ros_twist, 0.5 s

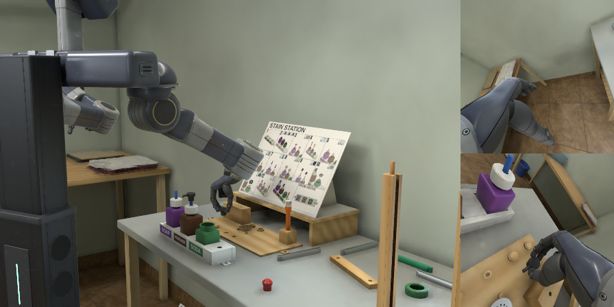R 604 -125 72, 9 -1 -100, 9 100 0, 21, tips 15 26 124, 25 62 126, 6 63 125, -10 40 63, -21 39 57. L 543 458 328, 0 0 -100, -100 0 0, 96, tips 15 12 123, 21 -106 124, 4 -106 125, -13 -107 122, -28 -104 102. Base. Camera -936 -930 564, 88 44 -17, 45 -89 0

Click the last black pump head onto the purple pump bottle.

right_twist: {linear: {x: -0.124, y: 0.076, z: 0.128}, angular: {x: 0.00, y: 0.03, z: -1.05}}
right_gripper: {position: 0.006}
right_thumb: {thumb_x: 0.001, thumb_y: 0.009, thumb_z: -0.004}
right_index: {index_x: -0.002, index_y: -0.005, index_z: -0.003}
right_middle: {middle_x: 0.000, middle_y: -0.006, middle_z: -0.002}
right_ring: {ring_x: 0.000, ring_y: 0.000, ring_z: -0.008}
right_little: {little_x: 0.000, little_y: 0.002, little_z: -0.006}
left_twist: {linear: {x: 0.000, y: -0.001, z: 0.000}, angular: {x: 0.00, y: 0.00, z: 0.00}}
left_gripper: {position: 0.096}
left_thumb: {thumb_x: 0.000, thumb_y: 0.000, thumb_z: 0.000}
left_index: {index_x: 0.000, index_y: 0.000, index_z: 0.000}
left_middle: {middle_x: 0.000, middle_y: 0.000, middle_z: 0.000}
left_ring: {ring_x: 0.000, ring_y: 0.000, ring_z: 0.000}
left_little: {little_x: 0.000, little_y: 0.000, little_z: 0.000}
cmd_vel: {linear: {x: 0.000, y: 0.000}, angular: {z: 0.000}}
